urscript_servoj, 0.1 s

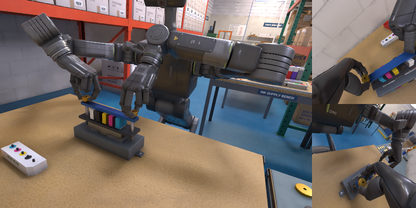R joints 104 36 -79 85 126 -88 -64, 486 -105 943, 0 0 -100, -45 89 0, 19, tips 16 29 124, 24 64 125, 6 64 124, -10 42 57, -22 42 51. L joints 114 35 -86 119 68 -91 83, 487 83 943, 0 0 -100, -100 -1 0, 19, tips 15 -30 124, 23 -64 125, 6 -64 125, -10 -41 56, -22 -42 51. Torso joints 174. Base. Camera 884 333 1161, -84 -38 -38, -44 89 9
servoj([1.8230, 0.6304, -1.3817, 1.4779, 2.1974, -1.5328, -1.1183]) # right
rq_move(203) # right
set_thumb([0.016, 0.029, 0.124]) # right
set_index([0.024, 0.064, 0.125]) # right
set_middle([0.006, 0.064, 0.124]) # right
set_ring([-0.010, 0.042, 0.057]) # right
set_little([-0.022, 0.042, 0.051]) # right
servoj([1.9811, 0.6143, -1.5030, 2.0716, 1.1927, -1.5843, 1.4482]) # left
rq_move(204) # left
set_thumb([0.015, -0.030, 0.124]) # left
set_index([0.023, -0.064, 0.125]) # left
set_middle([0.006, -0.064, 0.125]) # left
set_ring([-0.010, -0.041, 0.056]) # left
set_little([-0.022, -0.042, 0.051]) # left
set_torso([0.174])
set_base([0.000, 0.000, 0.0000])

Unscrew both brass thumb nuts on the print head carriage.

servoj([1.8254, 0.5021, -1.3913, 1.3161, 2.2431, -1.7740, -1.4658]) # right
rq_move(243) # right
set_thumb([0.016, 0.039, 0.121]) # right
set_index([0.023, 0.059, 0.124]) # right
set_middle([0.006, 0.059, 0.123]) # right
set_ring([-0.011, 0.042, 0.056]) # right
set_little([-0.021, 0.041, 0.052]) # right
servoj([2.0410, 0.4806, -1.5790, 2.0002, 1.2385, -1.7895, 1.8553]) # left
rq_move(243) # left
set_thumb([0.017, -0.041, 0.121]) # left
set_index([0.023, -0.060, 0.124]) # left
set_middle([0.006, -0.060, 0.123]) # left
set_ring([-0.011, -0.042, 0.056]) # left
set_little([-0.021, -0.041, 0.052]) # left
set_torso([0.175])
set_base([0.000, 0.000, -0.0001])
